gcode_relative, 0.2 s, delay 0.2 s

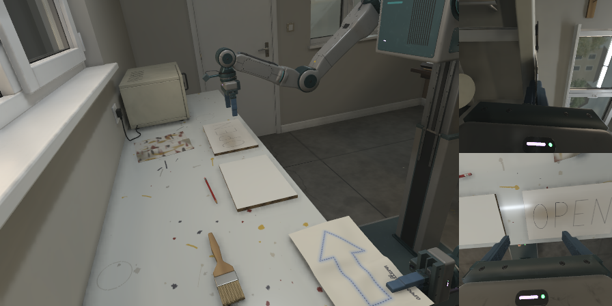R 725 -239 184, 0 0 -100, 0 -100 0, 110. L 582 562 1, 100 0 0, 0 -10 99, 2. Camera 949 892 565, -15 -88 -45, -97 22 -11

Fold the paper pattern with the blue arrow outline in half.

T2 G91 G1 X1.3 Y-1.0 Z8.9 A4.5 B0.0 C0.0 S0.0
